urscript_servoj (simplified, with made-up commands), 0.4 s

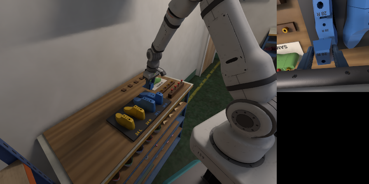R joints 88 32 112 5 26 -19, 90 -527 127, 5 -17 -98, 96 28 0, 40. Torso joints 574. Base. Camera 462 78 589, -34 -74 -58, -88 47 -8
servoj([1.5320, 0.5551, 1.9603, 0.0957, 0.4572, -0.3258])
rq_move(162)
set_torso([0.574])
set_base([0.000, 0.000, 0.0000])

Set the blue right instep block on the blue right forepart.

servoj([1.5257, 0.5339, 2.0425, 0.1075, 0.4010, -0.3326])
rq_move(197)
set_base([0.000, 0.000, 0.0004])
